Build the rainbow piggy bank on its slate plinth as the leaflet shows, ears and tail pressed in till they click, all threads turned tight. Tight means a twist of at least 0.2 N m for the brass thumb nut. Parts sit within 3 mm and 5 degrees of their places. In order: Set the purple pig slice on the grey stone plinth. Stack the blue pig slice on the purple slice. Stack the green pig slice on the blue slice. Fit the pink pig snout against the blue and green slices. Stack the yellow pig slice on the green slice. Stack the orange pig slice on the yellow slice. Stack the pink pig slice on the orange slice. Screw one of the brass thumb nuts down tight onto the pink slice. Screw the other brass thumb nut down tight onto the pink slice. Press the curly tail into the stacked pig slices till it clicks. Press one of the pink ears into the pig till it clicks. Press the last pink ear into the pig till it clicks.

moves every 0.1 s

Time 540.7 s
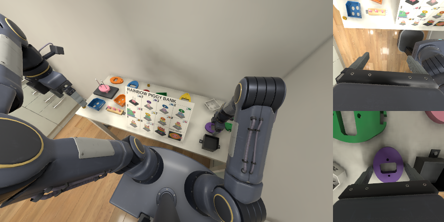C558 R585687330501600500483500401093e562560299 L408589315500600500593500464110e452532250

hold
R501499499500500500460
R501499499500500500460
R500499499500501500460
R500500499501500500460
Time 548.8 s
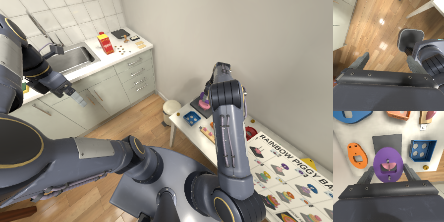C558 R574658375500600499425500434084e548571306 L408589315500600500593500464110e452532250

R500527499
R500527499e497514507
R500525499
R501519498
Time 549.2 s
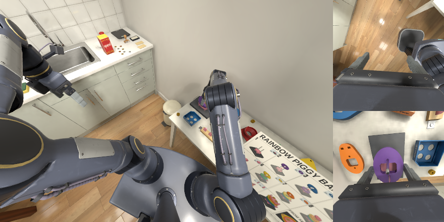C558 R574668375500600499425500434084e547576309 L408589315500600499593500464110e452532250

R501512499
R501505499
R500501499
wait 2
R501499499500500500510
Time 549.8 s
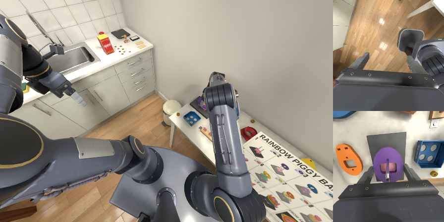C558 R574672375500600500425500434084e547578310 L408589315500600500593500464110e452532250

R501499499500500500509
hold
hold
hold
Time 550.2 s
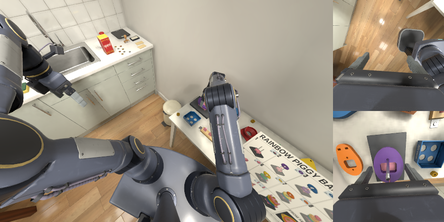C558 R574672375500600499425500434093e547578310 L408589315500600499593500464110e452532250

R500499499
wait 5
R511490496501491500510
R523483493501482500500
R535485490500475500500
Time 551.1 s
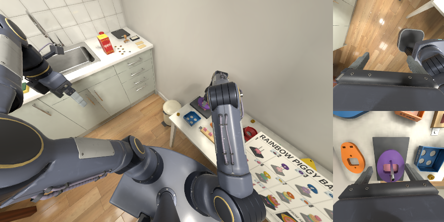C558 R578669374500600500433500425097e550575309 L408589315500600499593500464110e452532250

R540494488499470500500
R542500488500468500500
R542503488500468500500
R542505488500468500500
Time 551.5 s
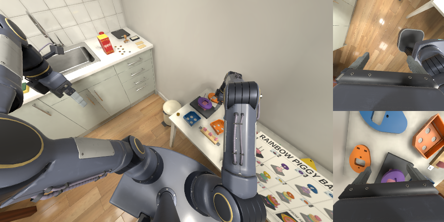C558 R593668370500600500467500406103e563573308 L408589315500600499593500464110e452532250

R542506489500467500500
R542506489500467500500
R542506488500467500500
R543506488500468500500
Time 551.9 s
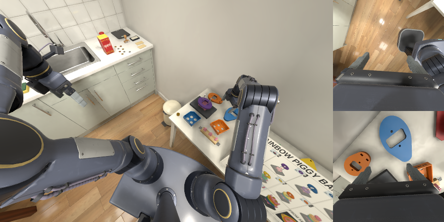C558 R612671365500600500520500402103e577575306 L408589315500600500593500464110e452532250

R541506489501469500500
R537506489501471500500
R530504491500476500500
R518502494500486500500
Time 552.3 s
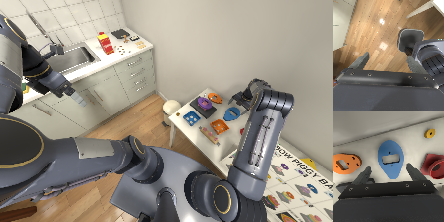C558 R626673362500600500554500416103e589579303 L408589315500600500593500464110e451532250

R506501497500495500500
hold
hold
hold
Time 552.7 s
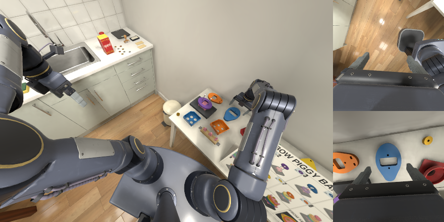C558 R629674361500600500561500421103e590579303 L408589315500600500593500464110e452532250

hold
R499499500
hold
hold
hold
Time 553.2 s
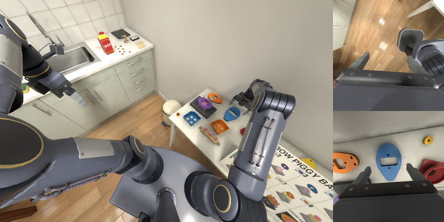C558 R629674361500600500561500421103e590579303 L408589315500600500593500464110e452532250

R500511498
R499522497e498512506
R499527497
R499523500
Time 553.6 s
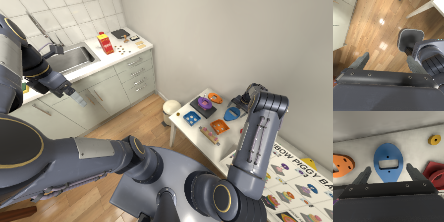C558 R629682361500600500561500421103e590583305 L408589315500600500593500464110e452532250

R500520499
R500518499
R500511499
hold
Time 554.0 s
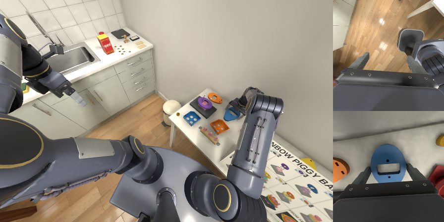C558 R629689361500600500561500421103e590588307 L408589315500600500593500464110e452532250

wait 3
R500499499500500500460
R500499499500500500460
R500499499500500500460
hold
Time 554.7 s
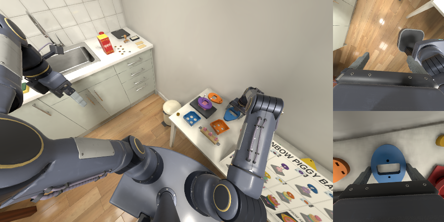C558 R629688361500600500561500421099e591588307 L408589315500600500593500464110e452532250

R500500499500500500460
R500499499500500500490
R500499499500500500490
R500499499500500500490
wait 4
R499481499
R498460499500499500500
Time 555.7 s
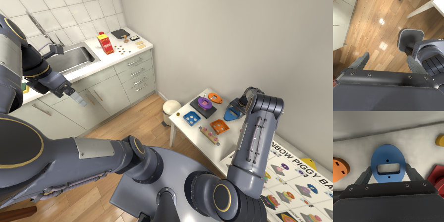C558 R629686360499600500561500421094e590586306 L408589315500600499593500464110e451532250

R493444498500496499500
R487442496500492500500
R476442495500485500500
R465448493500479500500
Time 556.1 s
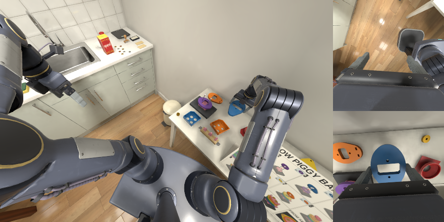C558 R625666360500600500567500426094e585570300 L408589315500600499593500464110e452532250

R454462492499473500500
R448473491499468500500
R446481494499466500500
R450484498500466500500
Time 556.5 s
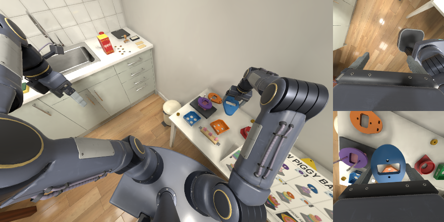C558 R603650357501600500594500465094e577556292 L408589315500600499593500464110e452532250

R455486505500466500500
R459486510500465501500
R466486517499467500500
R469486523500466500500
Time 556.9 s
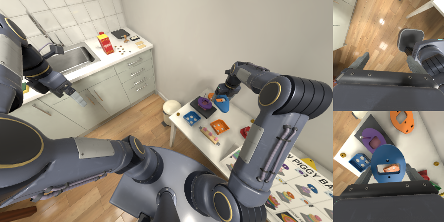C558 R588645360500600500600500509094e573553291 L408589315500600499593500464110e452532251

R472488526500466500500
R475491528500467500500e491516518
R480501524500473500500
R484510518501479501500
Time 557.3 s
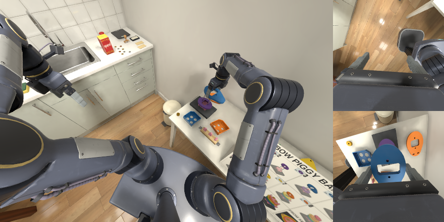C558 R576641371501600499584500554094e569560298 L408589315500600500593500464110e452532250

R492509509501488501500
hold
hold
hold
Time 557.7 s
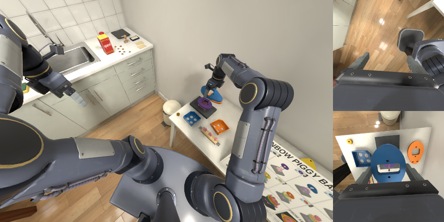C558 R573644375500600500575500566094e569562300 L408589315500600500593500464110e452532250

R501508498
R502517498500501500500
R501517498
R501512498
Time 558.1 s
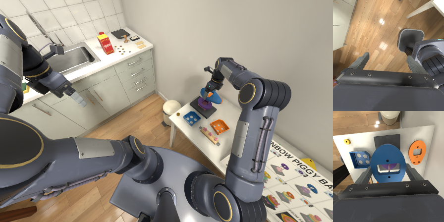C558 R573650375500600500576500565094e569564301 L408589315500600499593500464110e452532250

R500514498
R501520498
R500525499
R501528499
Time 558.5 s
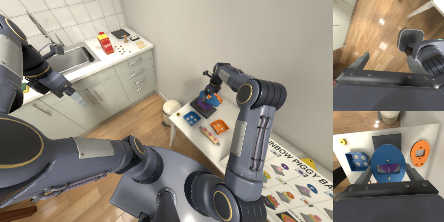C558 R574658375500600500576500565094e570567303 L408589315500600500593500464110e452532250

R500529499
R500527499
R500521499
R501514499
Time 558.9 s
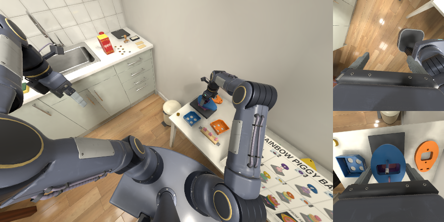C558 R573669375500600500576500565094e570572306 L408589315500600500593500464110e452532250

R501506499
hold
hold
R500500499500500500510
R500500499500500500509
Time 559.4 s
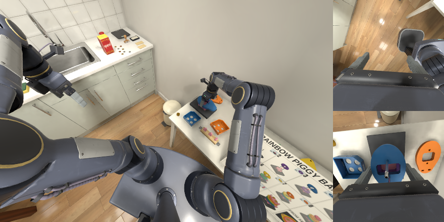C558 R574671375500600500576500565094e570573307 L408589315500600500593500464110e452532250

hold
hold
hold
hold
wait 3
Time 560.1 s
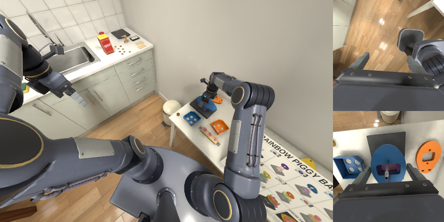C558 R574671375500600500576500565103e570573307 L408589315500600499593500464110e452532250

R501481495501502500500
R503465490501505500504
R507462476500514500500
R514472463499524500500
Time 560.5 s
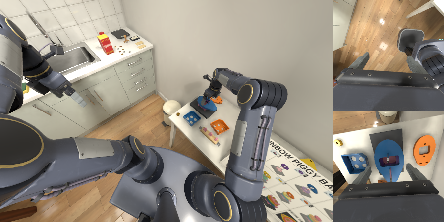C558 R574662372500600501579500561103e570564301 L408589315500600499593500464110e452532250

R524485466500529500500
R534495478500532500500
R545499493499532500500
R551500504499531500500e512513508
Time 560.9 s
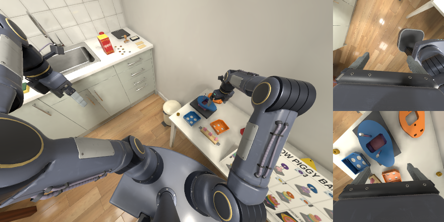C558 R588657361500600500599500516107e574558295 L408589315500600499593500464110e452532251

R548500509500527500500e512518511
R538499510500520500500
R523499506500511500500
hold
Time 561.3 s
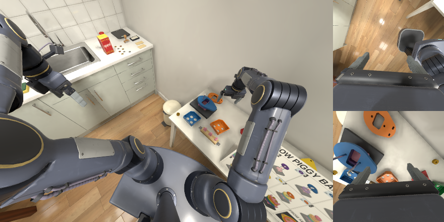C558 R604657365500600499599500487107e579565299 L408589315500600500593500464110e452532250

R500499500
hold
hold
B500496496
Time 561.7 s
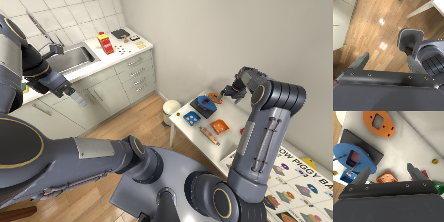C558 R604657365500600500599500486107e579565299 L408589315500600500593500464110e452532250

B499488489
B498478480
B497468472
B497460464
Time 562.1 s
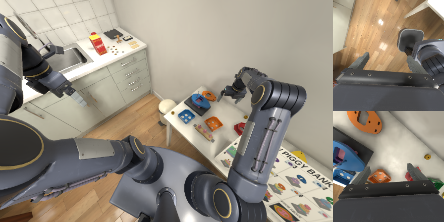C558 R605657365500600499599500486107e580565298 L408589315500600500593500464110e453532250

B496453458
B495447451
B493440445
B492436442
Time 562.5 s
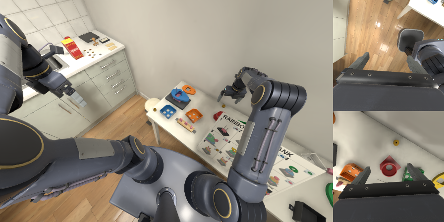C558 R604657365500600500599500486107e583565296 L408589315500600499593500464110e455532249

B492430437
B492430436
B491428434
B491428434
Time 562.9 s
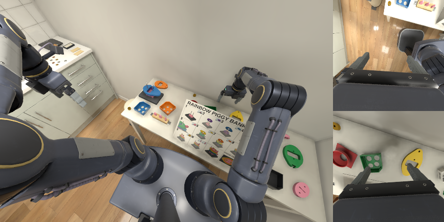C558 R604657365500600499599500486107e579565298 L408589315500600499593500464110e452532250

B492430436
B492431437
B493437442
B494441446
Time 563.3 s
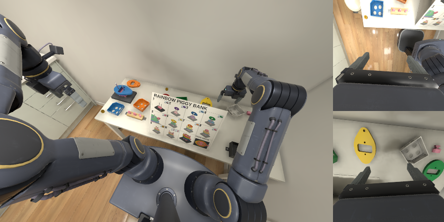C558 R604657365500600500599500486107e578564299 L408589315499600499593500464110e451532250

B494446451
B495452456
B496460464
B498469472
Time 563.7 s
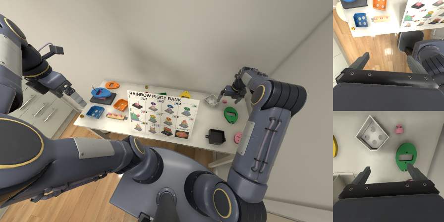C558 R604657365500600500599500486107e578565299 L408589315499600500593500464110e451532251

R498499500 B498479480
B499487488
hold
hold
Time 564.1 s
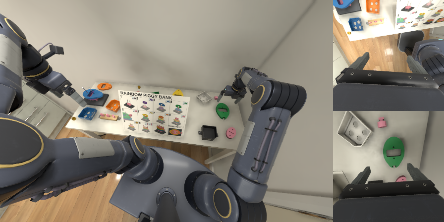C558 R604657365500600500599500486107e578565299 L408589315499600500593500464110e451532251

hold
hold
hold
R508517501
